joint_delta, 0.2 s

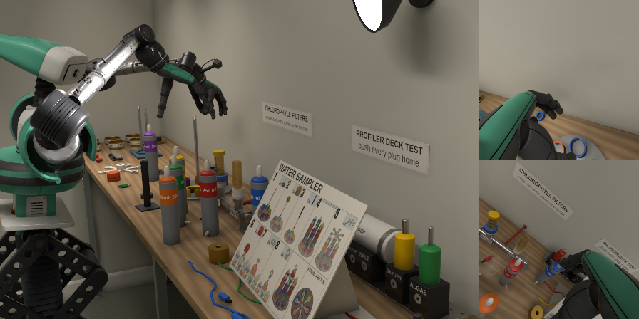R joints 33 110 19 124 110 -85 38, 354 -297 387, 0 0 -100, 100 0 0, 96, tips 15 -12 123, 21 106 124, 4 106 125, -13 107 122, -28 104 102. L joints 127 32 -109 79 79 -81 92, 644 181 290, 14 -16 -98, -73 -68 0, 63, tips 15 -8 124, 24 -86 125, 6 -86 126, -10 -40 66, -22 -39 59. Torso joints 252. Base. Camera -132 -1788 623, 39 89 -23, 91 -41 -4

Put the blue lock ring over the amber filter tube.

R499500499500499501500500 L486533484479476512505500t500499500i500500500m500500500r500500500l500500500 B500500500
